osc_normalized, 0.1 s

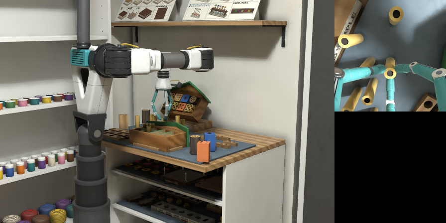R 476 114 924, 0 0 -100, -98 -18 0, 17, tips 0 -15 199, 13 7 199, -12 7 199. Base. Camera -899 -1743 1370, 59 79 -18, 80 -60 0

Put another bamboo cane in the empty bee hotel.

[0.000, 0.000, 0.037, 0.000, 0.000, 0.000, 0.97, 0.000, 0.000, 0.000, 0.000, 0.000, 0.000, 0.000, 0.000, 0.000, 0.000, 0.000, 0.000]
